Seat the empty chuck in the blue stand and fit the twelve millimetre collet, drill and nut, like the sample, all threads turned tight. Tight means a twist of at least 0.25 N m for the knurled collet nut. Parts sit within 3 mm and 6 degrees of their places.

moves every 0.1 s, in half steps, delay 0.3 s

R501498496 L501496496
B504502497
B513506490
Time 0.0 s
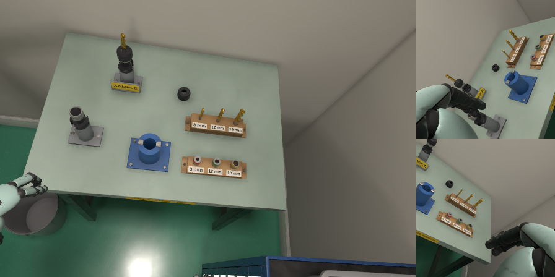C564 R516628236500600500545500589081t513490603i518589604m503590605e563598168 L448637272500600500455500411081t513510603i518411604m503410605e370624254

B524512481
B536517473
L499504514 B545521466
B551523462
B554524460
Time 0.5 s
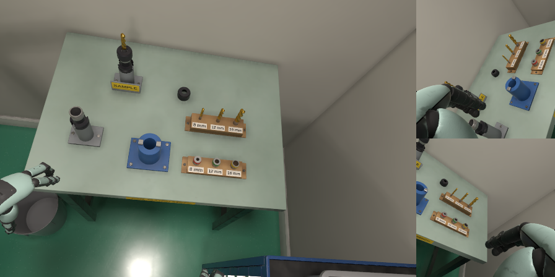C564 R520628240500600501549500587081t513490603i518589604m503590605e563599171 L454636279500600500451500413081t513510603i518411604m503410605e373624263

R499494494 B553524459
B549523462
B543520468
R498496491 B533515475
B522510483
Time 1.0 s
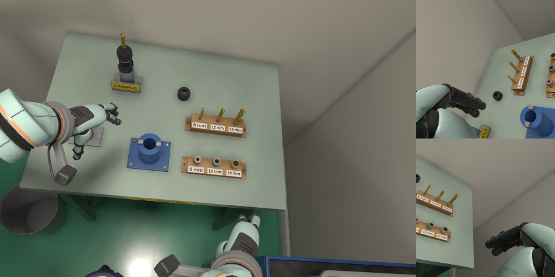C564 R537629264500600500562500578081t513490603i518589604m503590605e568598187 L478637313500600499437500422081t513510603i518411604m503410605e397624311

B510505493
hold
hold
hold
hold
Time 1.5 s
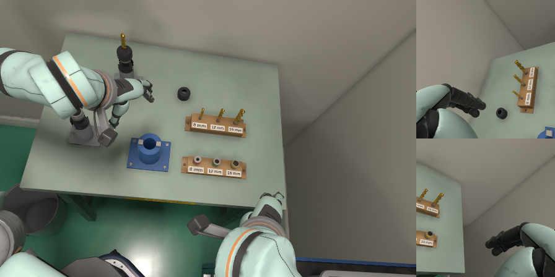C564 R544629271500600500567501575081t513490603i518589604m503590605e571598192 L487637323500600500433500425081t513510603i518411604m503410605e406624325

hold
hold
hold
hold
L487504501500502500500t500495501i500505501m500505500
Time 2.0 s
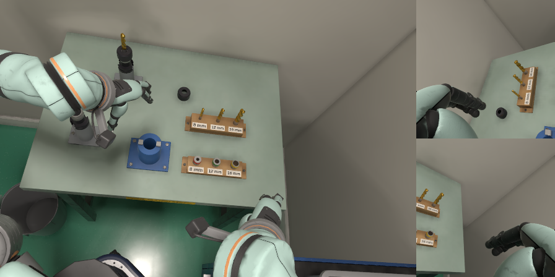C564 R544629271500600500566501575081t513490603i518589604m503590605e571599193 L487637323500600499433499425081t513510603i518411604m503410605e406624325

R500498498 L477516511500504500500t500490501i500510501m500511500
L465524516500506500500t500489501i500512501m500512500
L456530520500508500500t500488500i500512500m500512500
L449534523500508500500t500489500i500511500m500512500
L447534523502510500500t500496500i500501500m500502500
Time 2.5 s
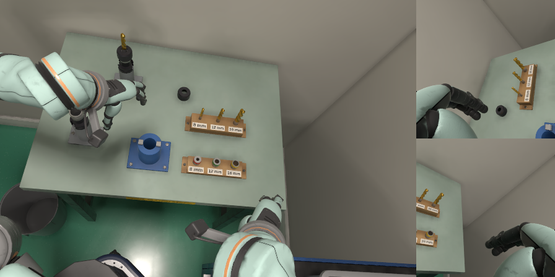C564 R543629270500600500566500575081t513490603i518589604m503590605e571599192 L482641325500600500431500427068t513501605i518421606m503420605e399627323

L447536523502510500500t501482498i500510499m500506499
L447538523500510500500t500496500i500503500m500503500
L449540523500510500500t500487498i500509499m500507499
L451540523500508500500t499504500i500499500m500501500
L451540523500508500500i500498500
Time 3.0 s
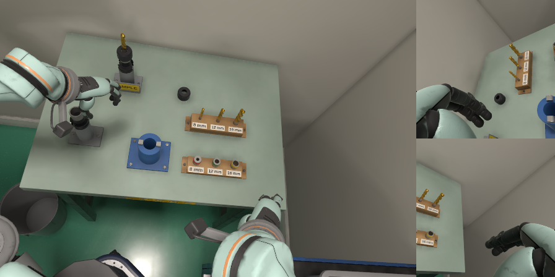C564 R543628270500600500566500575081t513490603i518589604m503590605e571599192 L468652332500600500425500434039t513485604i518434605m504431605e378626307

L452542521500510500500
L454546520500510500500
L459548519500508500500
L468544513500508500500
L480540508501506502500e494510499
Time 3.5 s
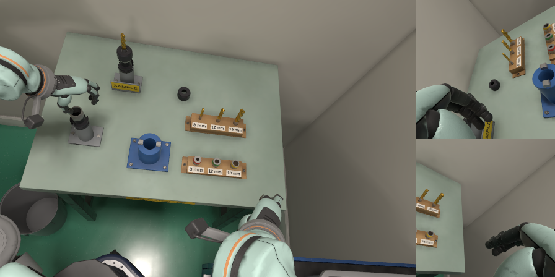C564 R543628270500600500566500575081t513490603i518589604m503590605e571599192 L456663338501600500420501440043t512488604i518433605m503432605e370623294

L491538502501504502500
L499534498
L499534498500500500500
L499532498
L501526496
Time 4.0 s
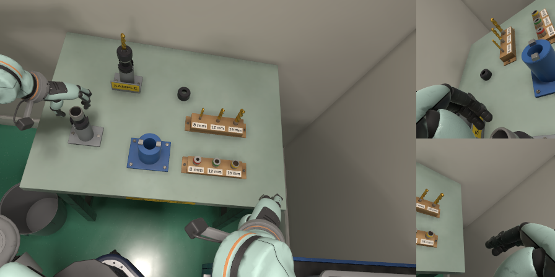C564 R543628270500600500566500575081t513490603i518589604m503590605e571599192 L449677342500600500416500445043t512488604i518433605m503432605e368624290

L501520496
L501510496
hold
hold
hold
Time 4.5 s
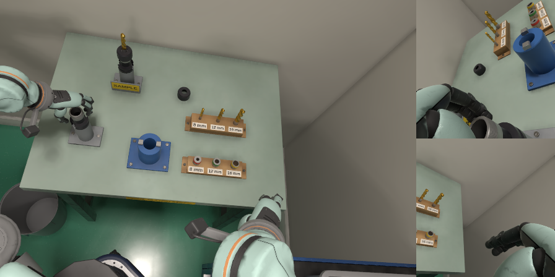C564 R543628270500600500566500575081t513490603i518589604m503590605e571599192 L449685342500600500416500445043t512488604i518433605m503432605e369624291

hold
hold
L499494498
L499492496
L501494496
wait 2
L500498500t500497500i500503500m500502500
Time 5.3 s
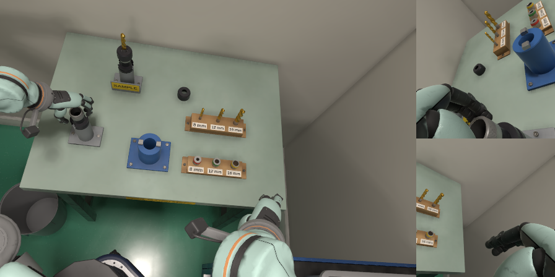C564 R543628270500600500566500575081t513490603i518589604m503590605e571599192 L449684341500600500416500445043t512488604i518433605m503432605e369624291

L501500502500498500500t500495500i500505500m500504500
L502500500i500505500m500504500
Lt500496500i500505500m500504500
Lt500496500i500505500m500504500
Li500505500m500504500
Lt500497500i500505500m500504500
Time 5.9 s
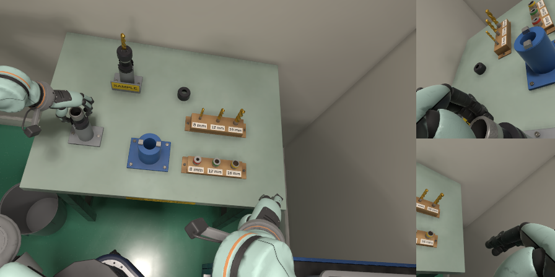C564 R543628270500600500566500575081t513490603i518589604m503590605e571599192 L450685342500600500417500444035t512484604i518437605m504436605e369624292

L500496498t500497500i500505500m500504500
Lt500497501i500500499m500504501
Lt500501500m500504500
Li500499500m500505500
Lt501495499i500503500m500501499
Lt501487498i500508499m500503499
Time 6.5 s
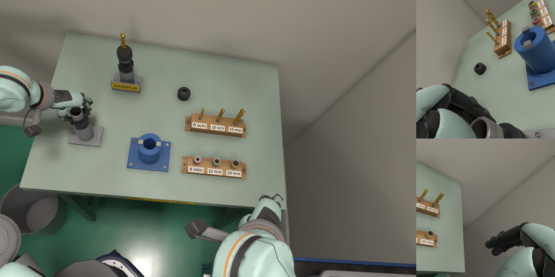C564 R543628270500600500566500575081t513490603i518589604m503590605e571599192 L450685342500600500417500444025t512481605i518442605m504443605e369624292

L499492496
L499474496t501487497i499508498m500504498
L501454496500502500500t501486496i499509497m500506497
L501436496t501484496i499511497
L501422496t501483495i500512497m500507498
L501420496502502500500t501482494i500512496
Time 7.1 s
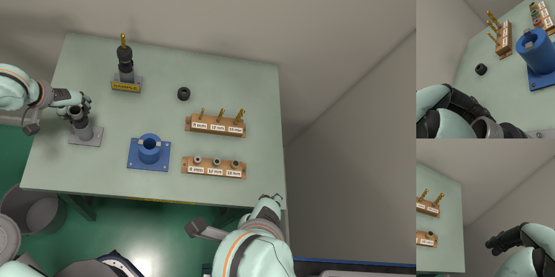C564 R543628270500600500566500575081t513490603i518589604m503590605e571599192 L450680342500600500417500445022t513478605i518443605m503444605e369624291

L505428497502504500500
L520440492500514500500i499512496
L538450486500524500500
L555462484500530500500
L566470481500534500500
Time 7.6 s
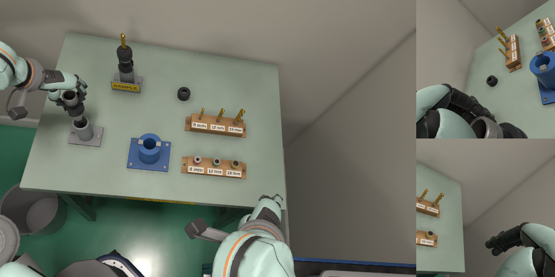C564 R543628270500600500566500575081t513490603i518589604m503590605e571599192 L451662342500600500414500450022t512478604i518444605m503444605e369623292

L569478479500534500500
L569482479500534500500
L569486477500534500500
L571488478500534498500
L571492478500534498500e565516556
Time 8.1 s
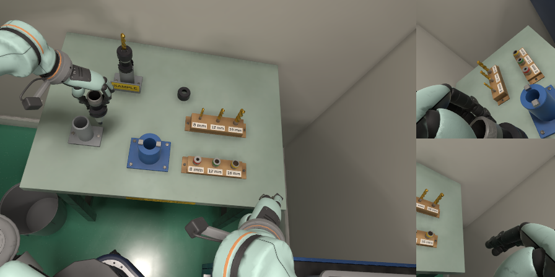C564 R543628270500600500566500575081t513490603i518589604m503590605e571599192 L469656338499600500402499479022t512478604i518444605m503444605e380627309

L569498477500534500500e570514551
L569504477500532500500e568516545
L565510478500532498500
L549516483500528498500
L529520488502520499500
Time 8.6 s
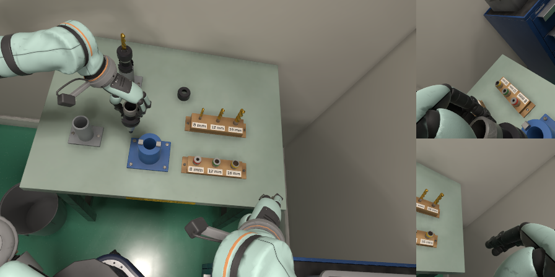C564 R543628270500600500567500575081t513490603i518589604m503590605e571598192 L487656333499600500400499509022t512478604i518444605m503444605e394631322

L512512493502512499500
hold
hold
hold
L501510496500498500500
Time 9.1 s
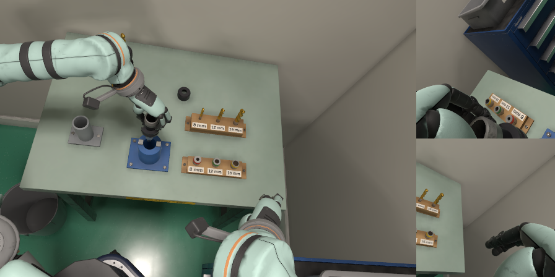C564 R543628270500600500566500575081t513490603i518589604m503590605e571599192 L497662330500600500404500529022t512478604i518444605m503444605e405635328

L501530496500496500500
L499540496
L499544496500498500500
L497544495
L497542495
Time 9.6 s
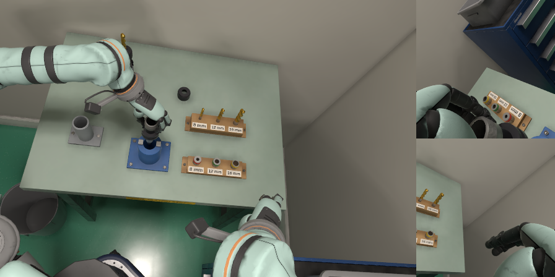C564 R543629270500600500566500575081t513490603i518589604m503590605e571599192 L497667330500600500404500527022t512478604i518444605m503444605e405637328

L499538496
L499532496
L499520496
L499510496
L499506496
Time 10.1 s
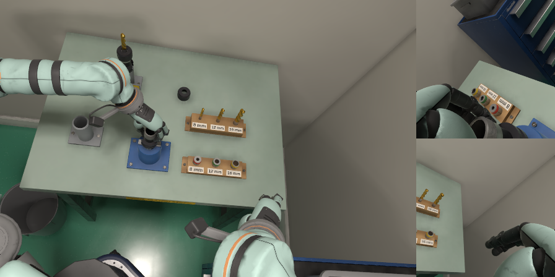C564 R543628270500600500566500575081t513490603i518589604m503590605e571599192 L496681330500600500404500526022t512478604i518444605m503444605e402642329

L499506496
hold
hold
L500498498
hold
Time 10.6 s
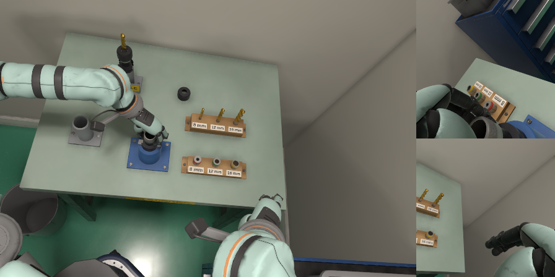C564 R543628270500600500566500575081t513490603i518589604m503590605e571599192 L496685330500600500404500526022t512478604i518444605m503444605e402643329

L500494498
hold
hold
L499494496
hold
L500494498
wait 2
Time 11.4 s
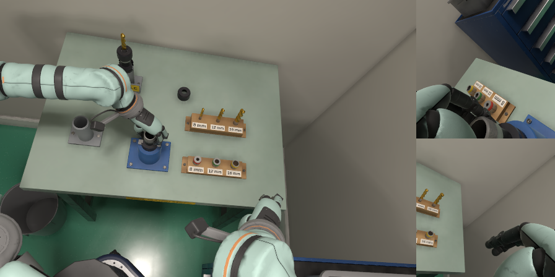C564 R543629270500600500566500575081t513490603i518589604m503590605e571599192 L496685330500600500404500526021t512478604i518444605m503444605e402643329

hold
L499500496t501486496i499509497m501505498
L499500496500498500500t500495499i500503499m500502499
Lt500501500i500499500m500499500
L500500498i500498500m500499500
Lt500501500i500498500m500498500
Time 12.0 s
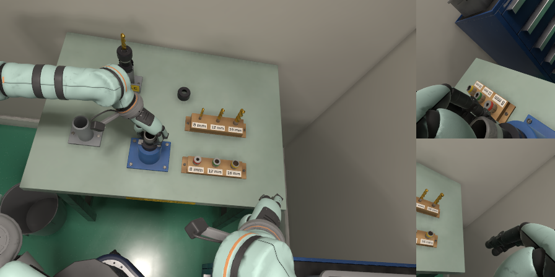C564 R543628270500600500566500575081t513490603i518589604m503590605e571599192 L496685330500600500404500526022t512479604i518444605m503445605e402643329

L499494498t500502500i500498500m500497500
L499472498t500505500i500495500m500493500
L501448496t501503500i500497500m500496500
L503436497500496500500t501503500i500495500m500496500
L509434496500488500500i500498500
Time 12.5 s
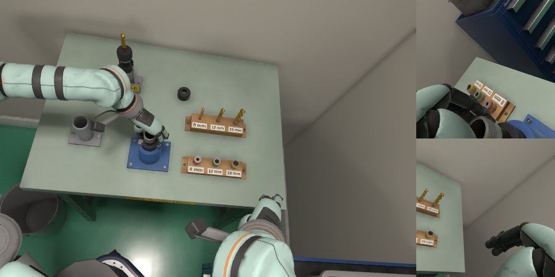C564 R543629270500600500566500575081t513490603i518589604m503590605e571599192 L496684330500600500403500526028t512482604i518441605m503441605e402643329

L530452495500480500500m501499500
L551478494500472500500
L563502492500466500500
L568516489500464500500
L568526489502464500500
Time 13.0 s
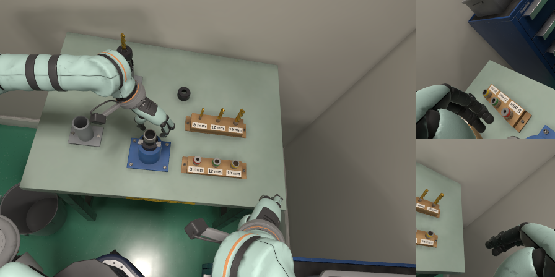C564 R543628270500600500566500575081t513490603i518589604m503590605e571599192 L501670330500600500401500514036t513485604i518436605m503436605e408638330

L566530491502464499500
L564534490500462498500
L562538490500462498500
L560540491502464499500
L560542491502464499500
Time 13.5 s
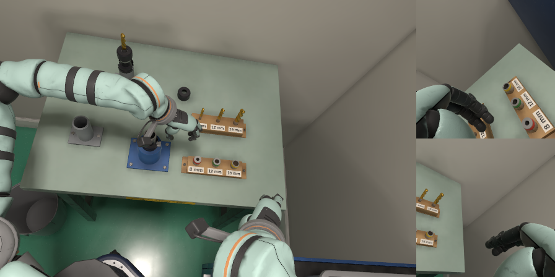C564 R543628270500600500566500575081t513490603i518589604m503590605e571599192 L518676328499600499401499483036t513485604i518436605m504436605e422639333

L558544491502462499500
L555546492502462499500
L551550492502464499500
L547554493500464498500
L534556494500470500500
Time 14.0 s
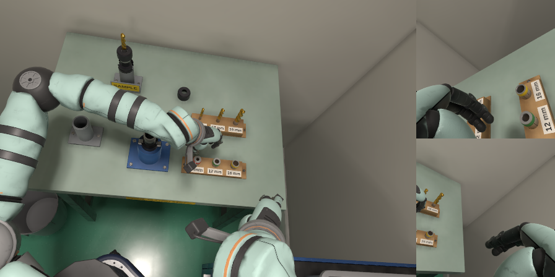C564 R543628270500600500566500575081t513490603i518589604m503590605e571599192 L537689327499600499416499446036t513485604i518436605m504436605e446643332

L518558494502478500500
L507552497502488499500
L500540498
L496522499e504510499
hold
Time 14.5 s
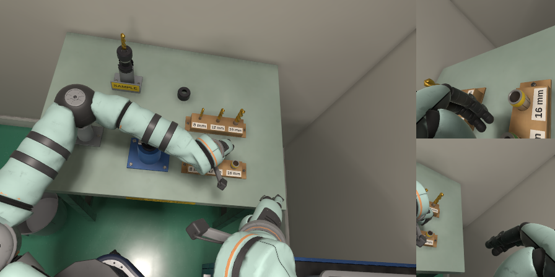C564 R544629270500600500566500575081t513490603i518589604m503590605e571599192 L547704326499600500433499425036t513485604i518436605m504436605e459651329

L499498498500500500500
hold
Lt500497500i499502500m500503500
Lt500495500i499504500m500505500
L499496498500498500500t500495500
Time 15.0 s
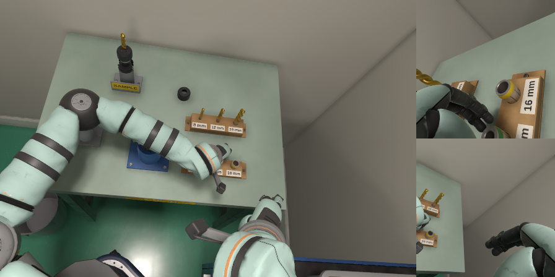C564 R543628270500600500566500575081t513490603i518589604m503590605e571599192 L547709326500600500434500425036t513485604i518436605m504436605e460652329

Lt500496500i500504500m500505500
Lt500496500i500504500m500505500
L499498498t500496500m500505500
Lt500496500i500504500m500505500
Lt500498500m500505500
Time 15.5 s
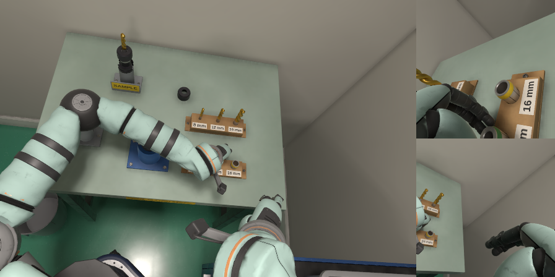C564 R543628270500600500566500575081t513490603i518589604m503590605e571599192 L547709325500600500434500425027t513480604i517440605m504441605e460651329

Lt500501500i500504501m499500500
Lt500496499i500501500m500501499
Lt500490498i500503499m500502499
Lt501487497i500505498m500504499
Lt500490498i500504499
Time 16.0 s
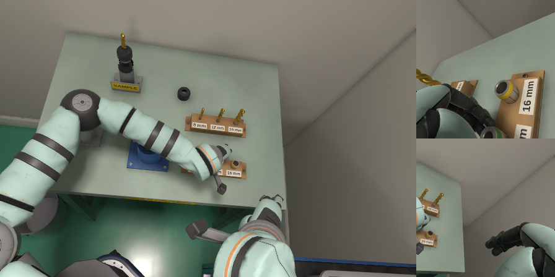C564 R543628270500600500566500575081t513490603i518589604m503590605e571599192 L547709325500600500434500425020t513479605i517445605m503446606e460652329

Li500505498m500505498
L498492500
L498476500
L497458497500502500500
L486444499500508500500
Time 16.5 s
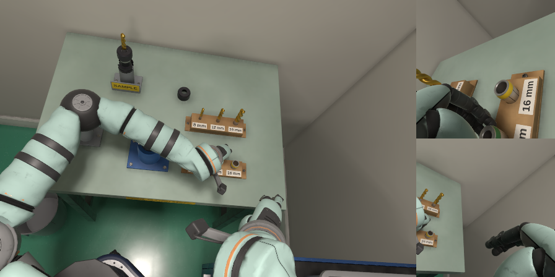C564 R543628270500600500566500575081t513490603i518589604m503590605e571599192 L547709325500600500434500425018t513476604i518445605m503446606e460652329

L471436501500512498500t500489497i499505499
L452432505500514500500t500488496i499506498m501505498
L435430505500518500500t500487496i499507498m501506498
L427432505500520500500i500508498
L422434506498518501500
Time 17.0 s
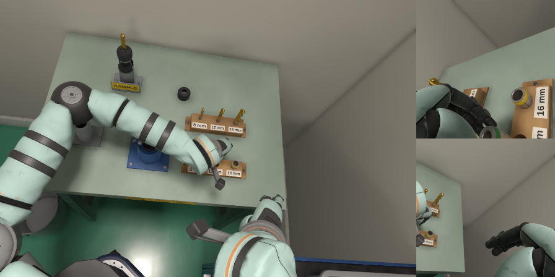C564 R544628270500600500566500575081t513490603i518589604m503590605e571599192 L544698326500600500431500428017t513476605i518445605m503446605e455646330

L420436508498518501500
L418440507500520502500
L416444507500520502500
L416446507500520502500
L416456507500518502500
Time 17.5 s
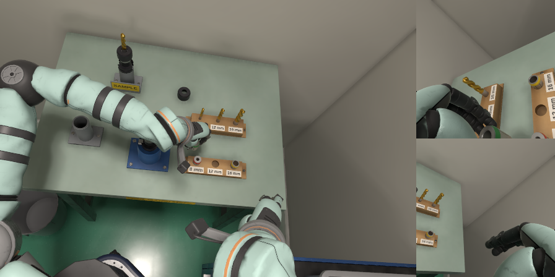C564 R543628270500600500566500575081t513490603i518589604m503590605e571599192 L522679328501600500418501443017t513476604i518446605m503446605e426635333

L422468506498516501500
L443486505498512501500
L465502502500508502500
L484504500
hold
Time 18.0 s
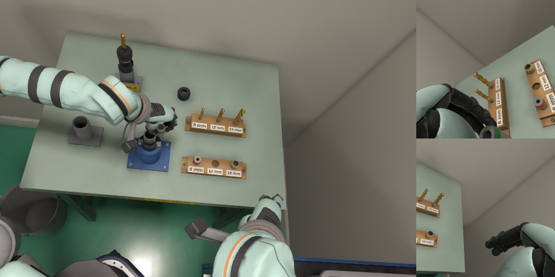C564 R543628270500600500566500575081t513490603i518589604m503590605e571599192 L501668330501600500410501457017t513476604i518446605m503446605e406632328

hold
hold
hold
hold
hold
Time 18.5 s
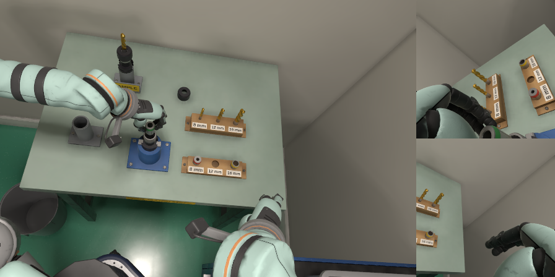C564 R543628270500600500566500575081t513490603i518589604m503590605e571599192 L496669331500600500408500460017t513476604i518446605m503446605e401632326

L499498496
hold
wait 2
L501504496
L501512496
L501516496
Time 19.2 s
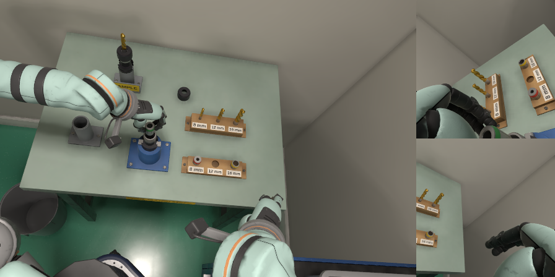C564 R543628270500600500566500575081t513490603i518589604m503590605e571599192 L496669330500600500408500460017t513476604i518446605m503446605e401632326

L501514496
L499514496
L499514496
L501512496
L501512496
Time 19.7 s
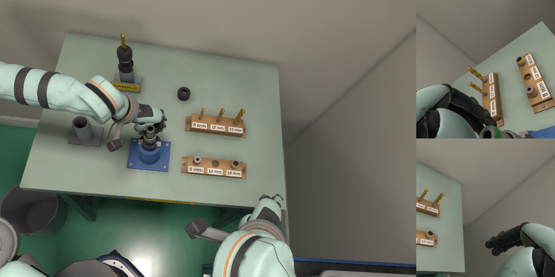C564 R543628270500600500566500575081t513490603i518589604m503590605e571599192 L497673330500600500408500460017t513476604i518446605m503446605e401633326

hold
L499500498
hold
hold
L500496498
hold
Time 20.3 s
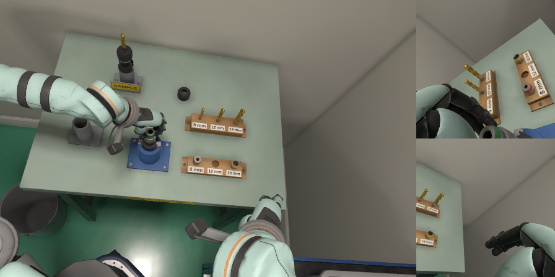C564 R543628270500600500566500575081t513490603i518589604m503590605e571599192 L497677330500600500408500460017t513476604i518446605m504447605e401635326

hold
hold
L499500498t500492498i499504499m500504499
L499500498500498500500t500499500i500501500m500501500
Lt500501500i500499500m500499500
L499500498t500501500i500498500m500498500
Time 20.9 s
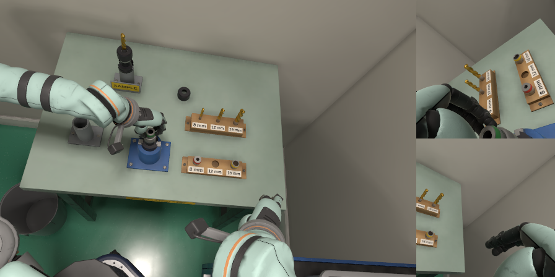C564 R543628270500600500566500575081t513490603i518589604m503590605e571599192 L497676330500600500408500460017t513476604i518446605m504447605e401635326

Lt500501500i500498500m500497500
L499496498t500502500i500497500m500496501
L499478498500502500500t500505500i500495500m500491501
L500460498t500501500i500499500m500495501
L510458502500496500500m500499500
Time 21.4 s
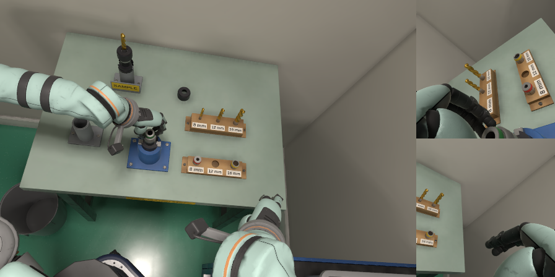C564 R543628270500600500566500575081t513490603i518589604m503590605e571599192 L497677330500600500409500459022t513479605i518443605m503446604e401635326

L522464509500490500500
L546476523502482500500m500502500
L569488537500476500500
L582500546500472500500
L586508547502470499500
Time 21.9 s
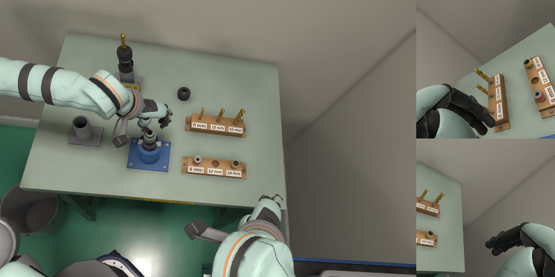C564 R543628270500600500567500575081t513490603i518589604m503590605e571599192 L502668333500600500412500453026t513480605i518442605m503441605e408633328

L586514547502468499500
L584518546502468499500
L582524544504470499500
L582528544504470499500
L580534546502468499500
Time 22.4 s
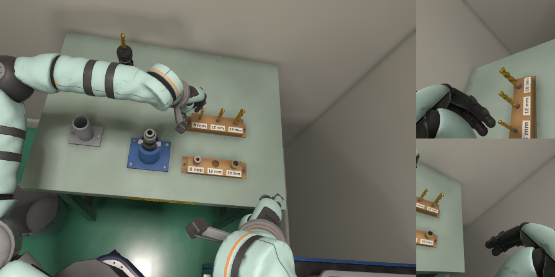C564 R543628270500600500566500575081t513490603i518589604m503590605e571599192 L525671347499600498429498430026t513480605i518442605m503442606e434635333

L574540542503470497500
L557544530505476497500
L535546518504482499500
L514548510502488499500
L501550502e509522498
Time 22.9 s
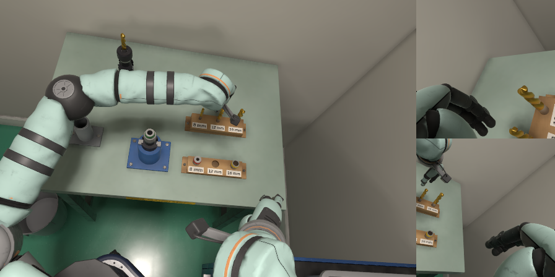C564 R544629270500600500566500575081t513490603i518589604m503590605e571599192 L546682359499600499450499413026t513480605i518442605m503442606e460641328

L499552498
L499550498
L498544500
L498536500
L499518498
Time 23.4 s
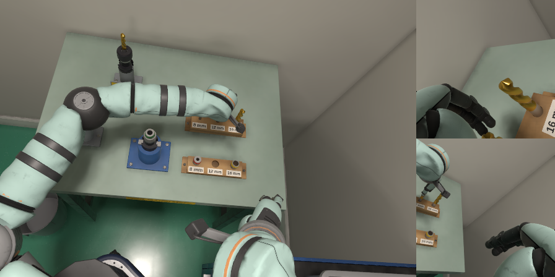C564 R543628270500600500566500575081t513490603i518589604m503590605e571599192 L548696360500600500455500411026t513480605i518442605m503442606e463648327

hold
hold
hold
hold
hold
L498496500
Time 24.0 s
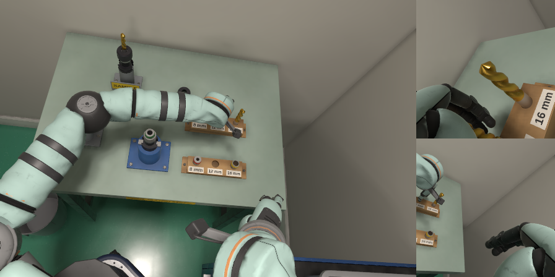C564 R543628270500600500566500575081t513490603i518589604m503590605e571599192 L548702360500600500455500411026t513480605i518442605m503442606e463650327

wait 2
L497496497t500497500i500502501m500503500
L494496499502498500500t500494500i500504501m500506500
Li500505500
Lt499495500i500507500m500506500
Lt499495500i500507500m500506500
Lt500495500i500507500m500506500
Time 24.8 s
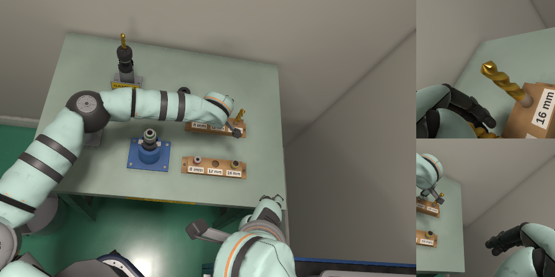C564 R543628270500600500566500575081t513490603i518589604m503590605e571599192 L548701361500600500455500410021t513478605i518444606m503444606e463650327

Lt500495500i500508500m500506500
Lt500500499i500503499m500506499
Lt500496499i500505498m500501499
Lt501490497i499506497m500501499
Lt502485496i499508497m500501499
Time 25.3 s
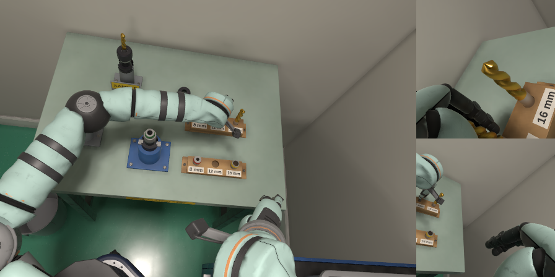C564 R543628270500600500566500575081t513490603i518589604m503590605e571599192 L548701361500600500456500410006t512472605i518452607m503454606e463650327

Lt502489497i499507498m500501499
hold
L499494498t502491497i499508497m500502499
L499480498
L499462498500502500500
